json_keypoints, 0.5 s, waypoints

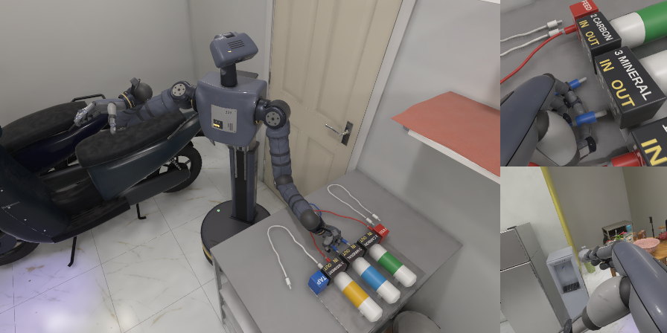R 494 -315 499, 88 17 -43, 34 -87 35, 96, tips 15 -12 123, 21 106 124, 4 106 125, -13 107 122, -28 104 102. L 358 591 23, 27 28 -92, 85 -52 8, 4, tips 18 -34 106, 19 -59 108, 6 -45 63, -11 -43 56, -22 -42 51. Camera 1071 480 1058, -69 -26 -67, -36 93 1
{"right": {"points": [388.2, -335.4, 551.0, 474.6, -264.6, 478.3, 514.1, -365.6, 519.4], "thumb": [14.9, -12.0, 123.1], "index": [21.1, 105.7, 124.2], "middle": [3.9, 106.3, 125.3], "ring": [-12.5, 106.7, 121.6], "little": [-28.1, 104.4, 102.2]}, "left": {"points": [326.0, 556.7, 133.3, 367.9, 584.6, 23.8, 347.9, 596.9, 21.8], "thumb": [17.8, -33.5, 106.1], "index": [18.6, -58.8, 107.9], "middle": [6.5, -45.4, 63.5], "ring": [-10.5, -42.5, 55.9], "little": [-21.9, -41.7, 51.1]}}

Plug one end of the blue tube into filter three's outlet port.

{"right": {"points": [388.5, -335.3, 550.9, 474.9, -264.6, 478.2, 514.3, -365.6, 519.3]}, "left": {"points": [333.2, 567.4, 134.4, 372.6, 594.7, 24.0, 354.9, 605.0, 22.1], "thumb": [18.6, -36.7, 104.9], "index": [19.3, -54.7, 105.8], "middle": [6.5, -45.4, 63.6], "ring": [-10.1, -42.1, 56.1], "little": [-21.2, -40.9, 51.4]}}
